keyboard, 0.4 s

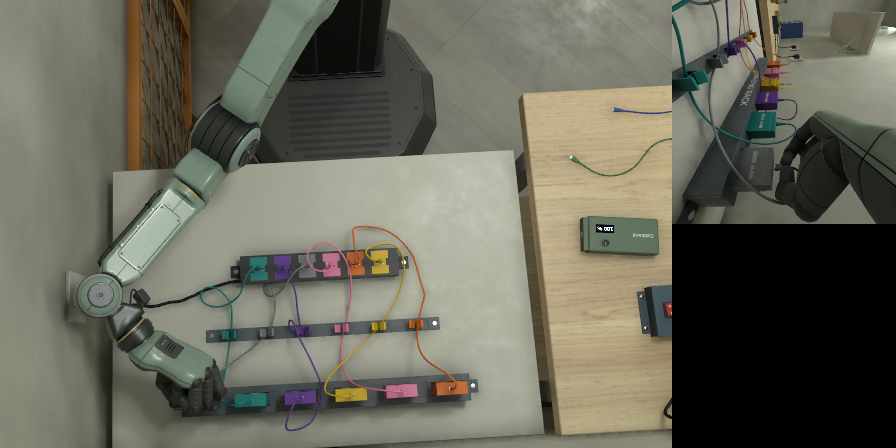R -234 1307 -63, 10 58 -81, 96 -28 -9, 0, tips 20 48 127, 25 64 131, 8 54 76, -14 52 68. Base. Camera 2269, 0 98 20, 100 0 0

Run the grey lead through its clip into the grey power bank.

> d1 s2 j2
